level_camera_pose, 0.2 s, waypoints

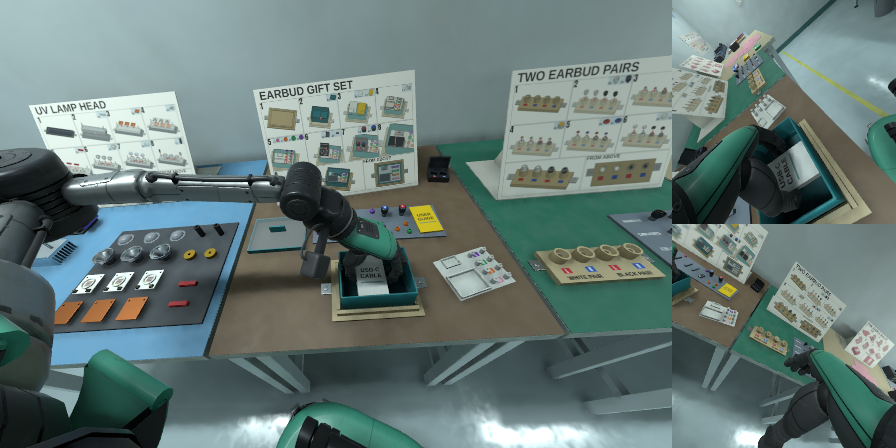R 472 190 -41, 0 100 0, 15 0 99, 96, tips 15 -12 123, 21 106 124, 4 106 125, -13 107 122, -28 104 102. L 39 379 223, -4 100 0, -100 -4 -2, 50, tips 16 -13 124, 24 -78 126, 6 -78 125, -10 -43 56, -22 -42 51. Base. Camera 425, -5 72 69, 100 8 0
R618547240500600500515500599096t500500500i500500500m500500500r500500500l500500500 L510595306496600500400496498050t500500500i500500500m500500500r500500500l500500500 B500500500

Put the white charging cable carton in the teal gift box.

R618548240 L510598306496600500400496498036t501490499i499505499m500505499l501501500
